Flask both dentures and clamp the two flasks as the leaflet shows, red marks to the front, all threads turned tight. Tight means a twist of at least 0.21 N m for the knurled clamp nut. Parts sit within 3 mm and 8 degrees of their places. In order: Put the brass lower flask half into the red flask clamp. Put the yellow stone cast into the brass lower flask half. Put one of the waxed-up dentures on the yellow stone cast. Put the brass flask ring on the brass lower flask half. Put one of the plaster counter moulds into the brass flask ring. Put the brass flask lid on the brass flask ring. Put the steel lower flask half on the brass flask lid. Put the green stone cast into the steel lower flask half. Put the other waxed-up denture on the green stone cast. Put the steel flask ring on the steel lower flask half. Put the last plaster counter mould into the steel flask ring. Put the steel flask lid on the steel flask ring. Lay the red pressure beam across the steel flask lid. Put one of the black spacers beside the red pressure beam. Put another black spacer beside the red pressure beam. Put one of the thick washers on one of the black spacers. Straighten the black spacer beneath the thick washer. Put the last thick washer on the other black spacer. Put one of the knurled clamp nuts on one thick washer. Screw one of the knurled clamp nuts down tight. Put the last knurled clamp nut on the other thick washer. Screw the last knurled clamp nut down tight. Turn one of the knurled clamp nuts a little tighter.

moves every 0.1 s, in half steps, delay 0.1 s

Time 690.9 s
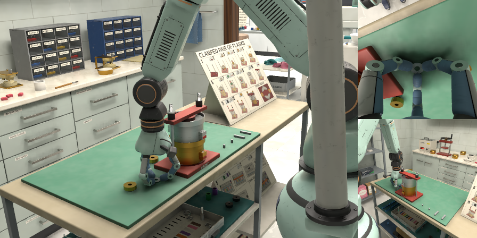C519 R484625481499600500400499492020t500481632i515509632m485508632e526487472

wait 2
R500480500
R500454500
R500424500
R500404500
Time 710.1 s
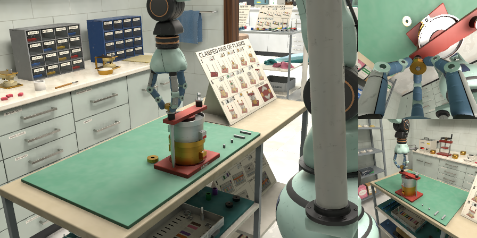C519 R495576494500600500598500479027t500480646i519511647m480511647e563467464

R500500500500488500500t500499500i501500500m499501500
R500500500500450500500t500497500i503502500m497502500
R500502500500412500500t500495500i504502500m496502500
R500502500500392500500t500490500i507504500m493504500
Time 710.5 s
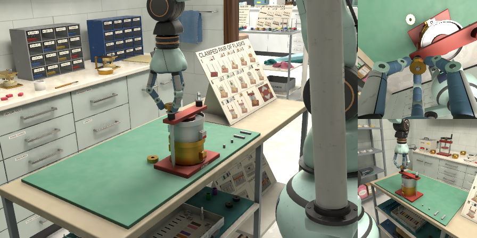C519 R495576494500600500599500515034t500477647i522513647m477513647e563468464

R500500500500390500500i505503500
R500498500500388500500t500495500m497502500
R500500500500388500500
R500500500502388501500m501499500
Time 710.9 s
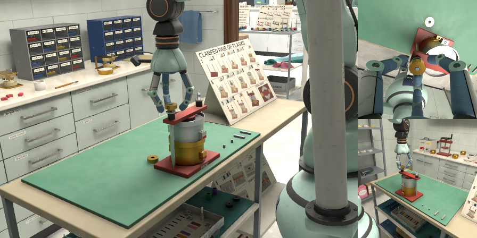C519 R495576494500600500556500583047t500469647i527516647m472516647e562468465

R502500501502388501500
R502500501500388500500
R500500500500390500500
R498500499500390500500
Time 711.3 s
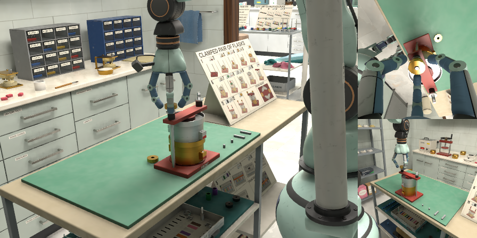C519 R495576494500600500476500597046t500469647i527516647m473515647e563467464

R500500500501388498500
R500500500501388498500
R500500500500388500500
R500500500500388500500
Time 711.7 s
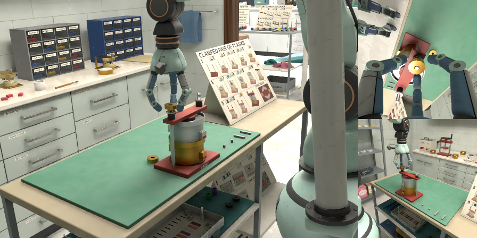C519 R495576494500600500411500547046t500469647i527516647m473515647e563467464

R500500500500388500500
R500500500500388500500
R500500500500390500500
R500500500500388500500
